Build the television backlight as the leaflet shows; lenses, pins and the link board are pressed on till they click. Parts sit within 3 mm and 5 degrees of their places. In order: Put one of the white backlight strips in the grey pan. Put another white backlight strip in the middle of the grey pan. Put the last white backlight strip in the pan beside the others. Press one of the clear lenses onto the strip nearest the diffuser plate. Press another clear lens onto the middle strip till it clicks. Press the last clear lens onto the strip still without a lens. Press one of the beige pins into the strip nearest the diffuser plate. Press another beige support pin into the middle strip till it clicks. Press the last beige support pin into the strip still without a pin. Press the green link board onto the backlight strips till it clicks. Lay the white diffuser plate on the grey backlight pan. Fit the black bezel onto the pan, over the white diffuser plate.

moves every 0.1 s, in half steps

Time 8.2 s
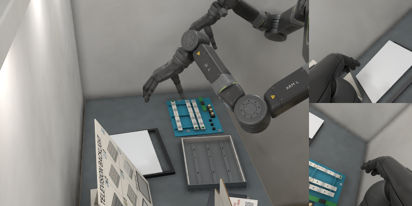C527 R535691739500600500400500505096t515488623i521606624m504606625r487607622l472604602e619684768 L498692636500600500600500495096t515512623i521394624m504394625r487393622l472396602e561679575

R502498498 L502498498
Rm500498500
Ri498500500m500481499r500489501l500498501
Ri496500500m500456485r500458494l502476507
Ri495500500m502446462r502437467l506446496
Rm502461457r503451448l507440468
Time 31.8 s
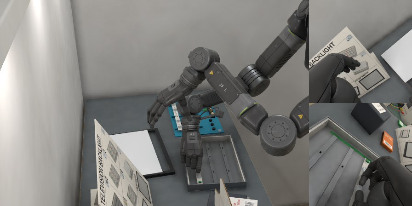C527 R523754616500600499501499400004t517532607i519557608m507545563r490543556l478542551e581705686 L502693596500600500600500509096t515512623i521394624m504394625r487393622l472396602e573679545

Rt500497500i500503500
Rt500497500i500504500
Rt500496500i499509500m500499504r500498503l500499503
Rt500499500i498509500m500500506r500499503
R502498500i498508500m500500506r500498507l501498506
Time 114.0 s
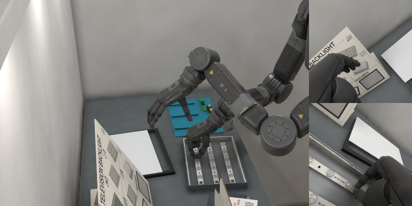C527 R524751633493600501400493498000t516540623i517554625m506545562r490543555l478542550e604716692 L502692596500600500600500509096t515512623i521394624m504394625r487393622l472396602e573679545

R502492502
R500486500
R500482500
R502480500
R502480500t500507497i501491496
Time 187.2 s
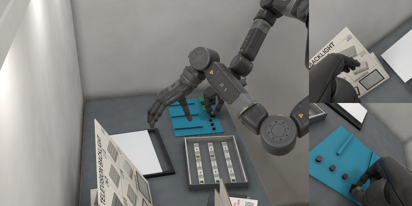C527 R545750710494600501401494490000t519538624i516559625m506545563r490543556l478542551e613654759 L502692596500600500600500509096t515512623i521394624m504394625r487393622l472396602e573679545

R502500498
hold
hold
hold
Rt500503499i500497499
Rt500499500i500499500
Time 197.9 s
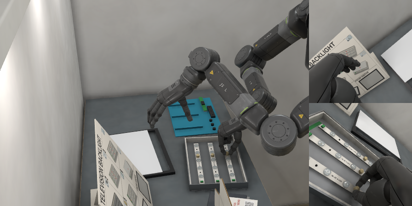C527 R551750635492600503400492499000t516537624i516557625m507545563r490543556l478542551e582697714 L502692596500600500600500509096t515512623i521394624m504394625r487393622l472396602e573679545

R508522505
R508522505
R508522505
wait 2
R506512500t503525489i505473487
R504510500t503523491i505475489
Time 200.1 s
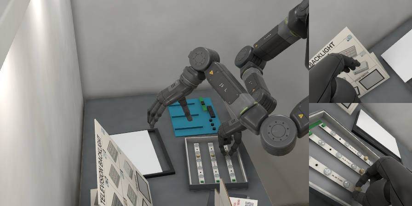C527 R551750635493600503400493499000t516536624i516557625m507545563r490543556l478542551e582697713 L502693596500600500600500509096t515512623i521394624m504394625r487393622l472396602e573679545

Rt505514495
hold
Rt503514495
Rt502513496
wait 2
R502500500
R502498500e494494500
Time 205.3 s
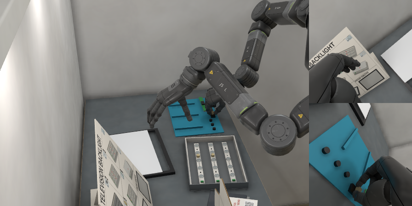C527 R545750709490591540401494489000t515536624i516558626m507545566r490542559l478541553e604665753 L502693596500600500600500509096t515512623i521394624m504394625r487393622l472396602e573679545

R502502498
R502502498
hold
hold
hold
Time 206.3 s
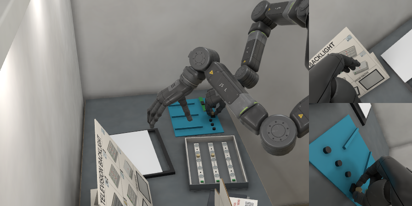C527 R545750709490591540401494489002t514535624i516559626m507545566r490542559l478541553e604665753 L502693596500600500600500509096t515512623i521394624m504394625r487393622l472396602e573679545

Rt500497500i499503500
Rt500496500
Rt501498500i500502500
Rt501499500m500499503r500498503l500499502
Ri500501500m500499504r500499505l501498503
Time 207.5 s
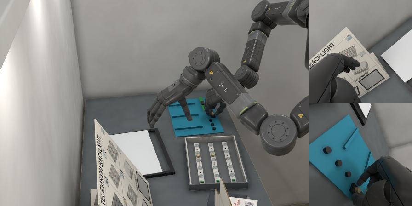C527 R545750709490591540401494489008t515530624i515563626m506543572r490541566l479539559e604665753 L502693596500600500600500509096t515512623i521394624m504394625r487393622l472396602e573679545

R500492502486500499500m500500502
R502492506474500498500
R501492508466498498500
R501494510462498495500
R499494510462498495500
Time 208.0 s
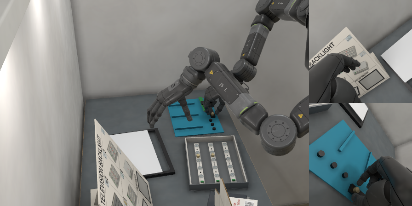C527 R545749710491597523401493489008t515530624i515563626m506543574r490541566l479540559e609658757 L502693596500600500600500509096t515512623i521394624m504394625r487393622l472396602e573679545

R499496508464500495500
R500496506472500498500
R502498502482500499500
hold
hold
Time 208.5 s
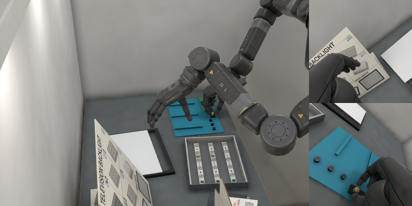C527 R545749710493600500401493490008t515530624i515563626m506543574r490541566l479540559e613653759 L502692596500600500600500509096t515512623i521394624m504394625r487393622l472396602e573679545

hold
R500498500t500504500i500494500
hold
R500498500i500494500
Rt500504500i501493499
Rt501502499i501495498
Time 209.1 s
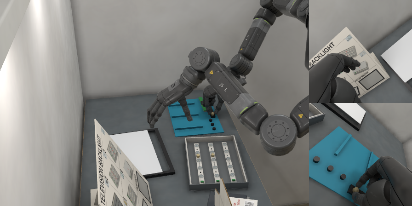C527 R545749711493600500401493490002t515533624i516557626m506543574r490541566l479540559e613653759 L502693596500600500600500509096t515512623i521394624m504394625r487393622l472396602e573679545

Rt501508498i501491497m500500498r500500498l500500499
Rt502514495i502487495m500500497r500500497l500500497
Rt502515495m500500497
Rt502515495i503487495m500500497r500500497l501500498
Rm500500497r500500497l501501498
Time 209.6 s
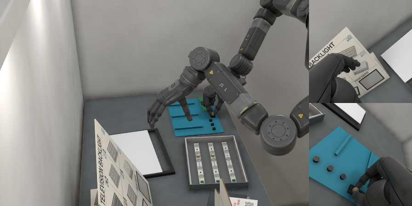C527 R545749711493600500401493490000t515534624i516556625m506544571r490541563l479540556e613653759 L502692596500600500600500509096t515512623i521394624m504394625r487393622l472396602e573679545

Rm500500497l501501498
Ri501486495m500500497r500500497l500500498
R502496498m500500497l500500498
R502494498t503512497i500489496m500500497r500501497l500500498
R502492500t503508498i500493497m500500497l500501498
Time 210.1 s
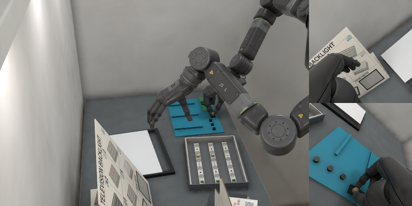C527 R545749711493600500401493490000t514534624i517555626m506544566r490541558l479540553e613653759 L502693596500600500600500509096t515512623i521394624m504394625r487393622l472396602e573679545

Rt503506498i500495498m500501498
Rt502507498r499501500l500501500
hold
Ri501494498m500500501
Rt501508498
Ri501493498
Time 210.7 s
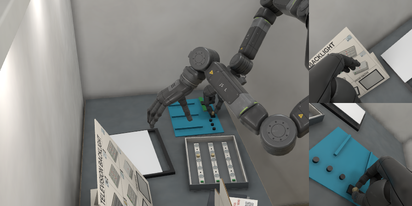C527 R545748711493600500401493490001t516534624i516556625m506545565r490542557l478542552e613652759 L502693596500600500600500509096t515512623i521394624m504394625r487393622l472396602e573679545

R500496498500500498500t501509498m500500499
R498496498500500494500r500501499
R498496498501500492500i501492497l500500499
R498496498501500492500t501509497
R500496498500500494500m500500499
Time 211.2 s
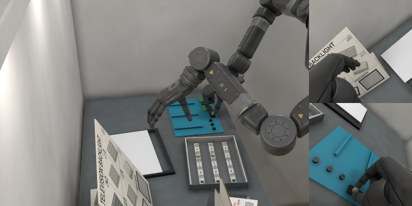C527 R545748711497600500401497490001t516534625i516556626m507545564r490543557l478542552e613652759 L502692596500600500600500509096t515512623i521394624m504394625r487393622l472396602e573679545

Rt500510497i501492497r500500499
R502498498i501491497
Rt501510497
hold
R502496498
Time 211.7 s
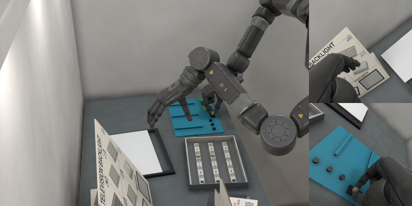C527 R545748711499600500401499490001t515534624i516556625m507545563r490543556l478542551e612652759 L502692596500600500600500509096t515512623i521394624m504394625r487393622l472396602e573679545

R502492498
R502486498
R500482498
R500478498
R500476498
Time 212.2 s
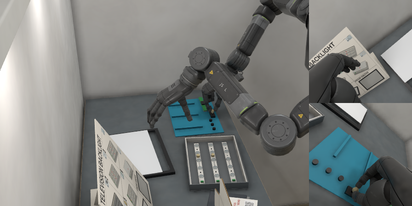C527 R545745710499600500401499490001t515534624i516556625m507545563r490543556l478542551e613651759 L502693596500600500600500509096t515512623i521394624m504394625r487393622l472396602e573679545

R503468488
R504458466
R507456428500502498500
R510468390500504498500t501511497i502490497e451536482
R512482365500504498500e424560466
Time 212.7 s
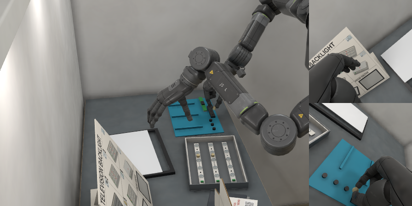C527 R545738702500600500400500491001t515534624i516556626m507545563r490543556l478542551e610652758 L502692596500600500600500509096t515512623i521394624m504394625r487393622l472396602e573679545

R513492351500504498500t501512496i502489496
R513498351500504498500t500507498i501492497
R513498351500506498500m500501500
R511498376t500500501i500500501m500499511r500498510l501497509e418578416
R507498428t500501501
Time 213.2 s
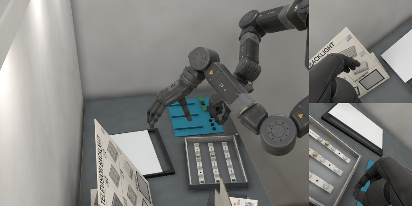C527 R548737664502600499400502495000t515539623i517551625m507544566r490542558l478540553e588673742 L502693596500600500600500509096t515512623i521394624m504394625r487393622l472396602e573679545

Rt500502501
Rt500504500
R502498500t500502499i500497499l500501500
Rt500504498i500494498m500500499r500500499l500501498
Rm500500497r500500497l501500497
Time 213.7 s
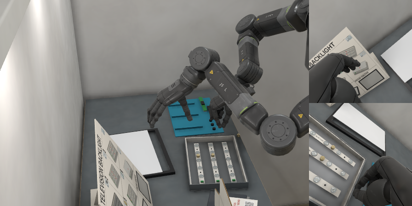C527 R548737661502600500400502495000t515540624i517551625m507544574r490541566l478539559e586674740 L502692596500600500600500509096t515512623i521394624m504394625r487393622l472396602e573679545

Ri501495499l501500497
Rm500500497r500500497
Rm500500497l500501498
Rr500501498
hold
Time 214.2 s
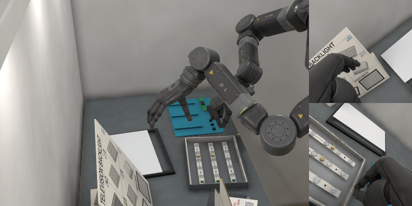C527 R548737661502600500400502495000t515539624i517551625m507544569r490541562l479540555e586674740 L502692596500600500600500509096t515512623i521394624m504394625r487393622l472396602e573679545

R512498505490502499500t501503499i500498499m500500501
R523498514476506498500t500496500i499506500m500500503r500500502l500500502
R536500527458508495500t500491500i498512500m500500505r500500503
R546500533446510496500i498512500m500500504
R551502538440514496500i499508500r500500502l500500502
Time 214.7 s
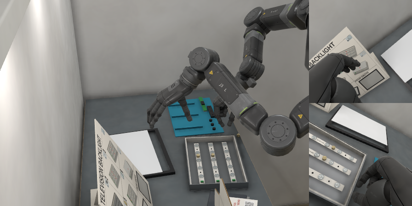C527 R554737665503597476400503500005t515532624i516560625m507544573r490541564l478540557e598668750 L502693596500600500600500509096t515512623i521394624m504394625r487393622l472396602e573679545

R554506536438514497500
R548512532442514498500r500499501
R544520527448512498500r500499501l501499501
R537532521458508497500r500499501
R527544512472504498500
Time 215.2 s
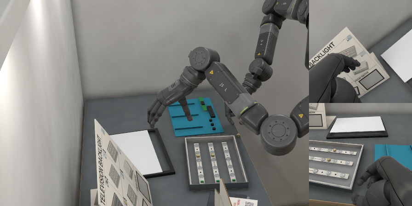C527 R565740671500577436401507508008t515530624i515563625m507544574r490540566l479539559e616659758 L502692596500600500600500509096t515512623i521394624m504394625r487393622l472396602e573679545

R514542505486502499500
hold
R500506498
hold
R502498498
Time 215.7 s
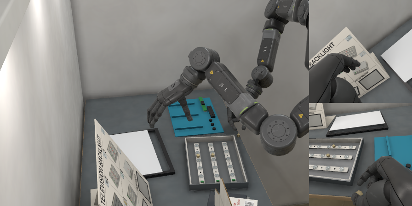C527 R566746672500573432401508508008t515530624i515563625m507544574r490540566l479539559e617662758 L502692596500600500600500509096t515512623i521394624m504394625r487393622l472396602e573679545

hold
hold
R498504498
R498510498500502500500
R498516498
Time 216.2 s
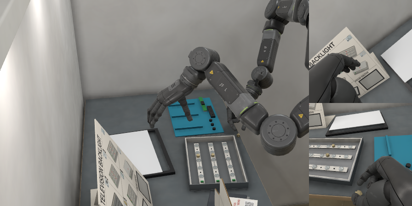C527 R566747672500573432401508509008t515530624i515563625m507544574r490540566l479539559e617663758 L502692596500600500600500509096t515512623i521394624m504394625r487393622l472396602e573679545

R498516498
R498518498
R500516498500502500500
R500514498
R500512498
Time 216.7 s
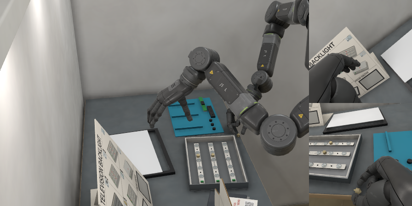C527 R566751672499573432401508510008t515530624i515563625m507544574r490540566l479539559e618667756 L502692596500600500600500509096t515512623i521394624m504394625r487393622l472396602e573679545

R500510498
R502508498
hold
Ri499502501
hold
Ri499503501
hold
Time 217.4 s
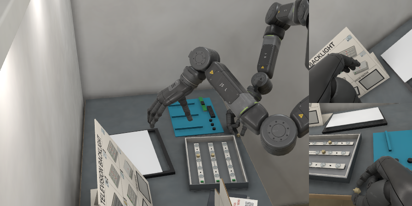C527 R565752672498573431401507510007t515530624i516562625m507544574r490540566l479539559e618668756 L502692596500600500600500509096t515512623i521394624m504394625r487393622l472396602e573679545

R504506498502500504500i499504501
R506504498503500514500
R508506499502500522500i498505501
R506506498504500526500
R506506498502500522500
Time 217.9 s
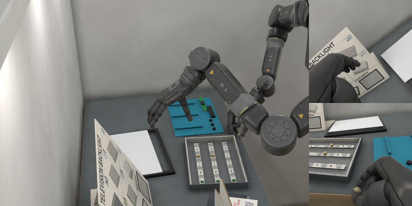C527 R566753672489573433401494510008t515530624i515562625m507544574r490540566l479539559e621671755 L502692596500600500600500509096t515512623i521394624m504394625r487393622l472396602e573679545

Ri498505501
hold
R500504498502500500500
hold
hold
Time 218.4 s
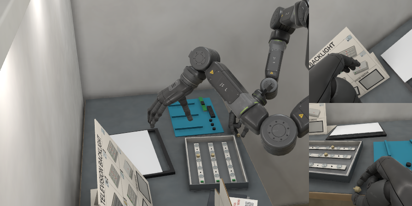C527 R566753671484573433401488510008t515530624i515563625m507544574r490540566l479539559e622672755 L502692596500600500600500509096t515512623i521394624m504394625r487393622l472396602e573679545

R498502498t500502500i500499500
R498500498t500504500i500496500
Ri500495500
Rt500504500i501495500
Rt500504500i501494500
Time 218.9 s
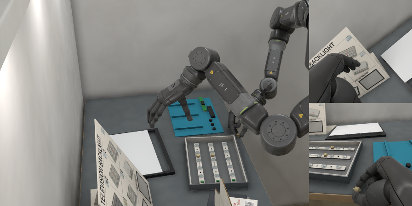C527 R566753672484573433401488510003t515534624i516560626m507544574r490540566l479539559e622672755 L502692596500600500600500509096t515512623i521394624m504394625r487393622l472396602e573679545

Rt500504500i501493500
Rt500501500
Rt500504498i501493497
Rt501509497i502490496m500500497r500500497l500500498
Rt501510497l501500497
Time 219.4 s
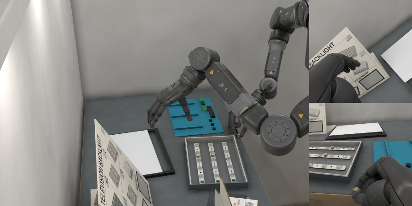C527 R566753672485573433401488510001t515534624i517557626m507544572r490540564l479539558e622672755 L502692596500600500600500509096t515512623i521394624m504394625r487393622l472396602e573679545

Ri501490496m500500497r500500497
Rm500500497r500500497l501501497
Ri501490497m500500497r500500497
hold
R502496500t501508498i502491497m500500497r500500497l500500498
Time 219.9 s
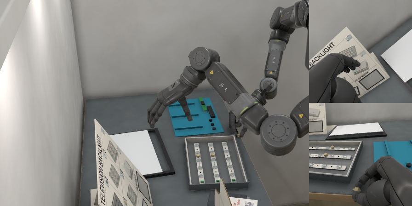C527 R566753671485573433401488510000t515535624i516556626m507544568r490540560l479540555e622672755 L502692596500600500600500509096t515512623i521394624m504394625r487393622l472396602e573679545

R500494500500500498500i501492497m500500497l500500498
R498492498498500496500t501507498i501493498m500500497r500501498
R496490498499500492500t500505499i500496499m500501499r499502500l500501499
R494490500499500490500t501506499m500500501l500501501
R490490499501500490500m500500502r500501501
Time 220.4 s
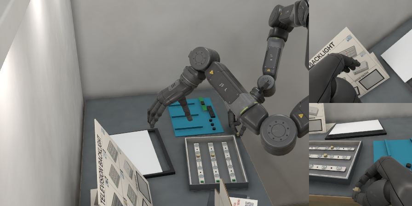C527 R565751672489573433401494510001t515535625i516557626m507544566r490541559l479541553e621670756 L502692596500600500600500509096t515512623i521394624m504394625r487393622l472396602e573679545

R486490499499500492500r500500501
R484492499498500494500
R486494501
R488496499500500498500
hold
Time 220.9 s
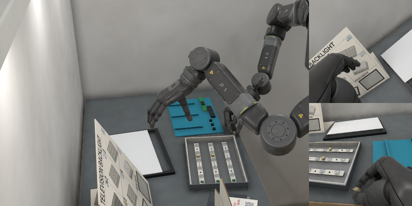C527 R562750672492573432401498510001t515535625i516557626m507544567r490541559l478541554e619669756 L502692596500600500600500509096t515512623i521394624m504394625r487393622l472396602e573679545

R500498498
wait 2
R496494500
R492490501
R486484503
R484480505502500498500
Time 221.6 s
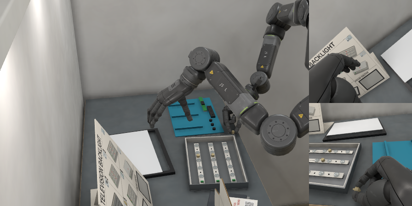C527 R561749672492573432401498510001t515535625i516557626m507544567r490541559l478541554e619668756 L502692596500600500600500509096t515512623i521394624m504394625r487393622l472396602e573679545

R485484509510498499500
R489490513520496499500
R491494517530496498500
R490494521536496499500
R490494523540496497500
